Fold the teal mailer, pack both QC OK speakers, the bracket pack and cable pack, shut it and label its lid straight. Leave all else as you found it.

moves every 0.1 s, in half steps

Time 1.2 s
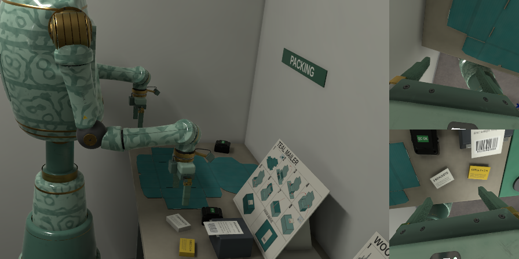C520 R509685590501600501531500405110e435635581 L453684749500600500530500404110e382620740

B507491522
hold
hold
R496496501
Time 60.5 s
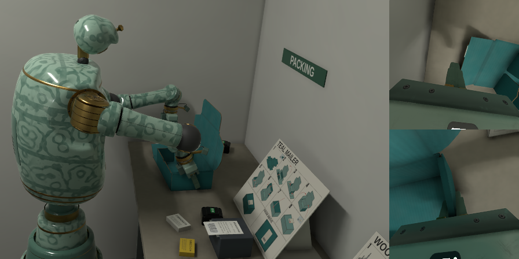C520 R525716670543589513530500404009e508638597 L490707771500600499527498404000e421664751

L496534499500498500500
L494564492496498499500
L497560479488498497500
L506532468484498496500
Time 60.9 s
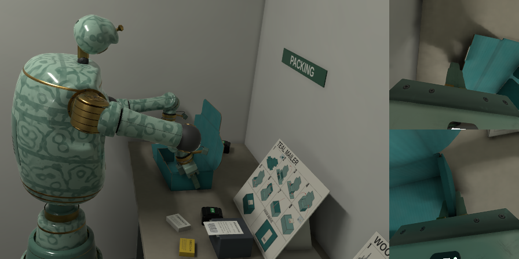C520 R525716670543589513530500404009e508638597 L489717768502600493528493404000e419668749

L507496471486498497500
L508462475489500495500
L513444466489500495500
L517436459486500497500
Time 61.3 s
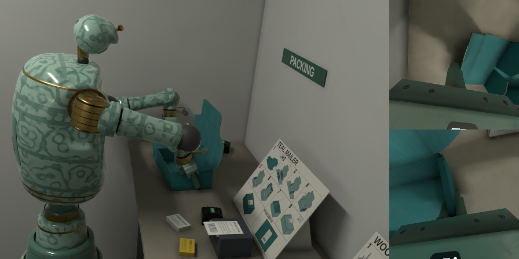C520 R525716670543589513530500405009e508638597 L491708761505599484529484406000e419667750

L519436451481500495500e508486508
L521440443475500494500
L523446434471500493500
L525454428471500493530
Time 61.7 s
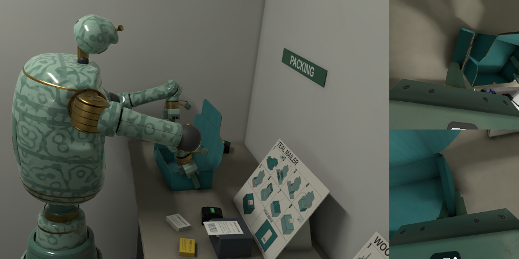C520 R525716670543589514530500405009e508638597 L494696748510594467527466410003e421664751

L524470430473500491500
L522486439477500492500e508516484
L513496464486500497500
L505500487
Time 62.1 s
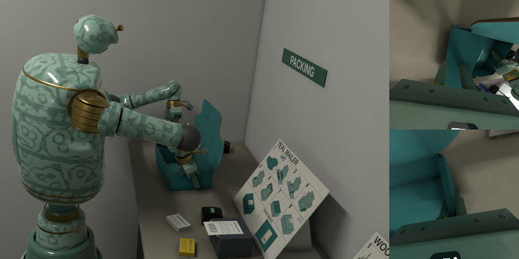C520 R525716670543589514530500404009e508638597 L498693738513588455525453415030e422665749

hold
hold
L506510483504500501540
L513520466506500501540
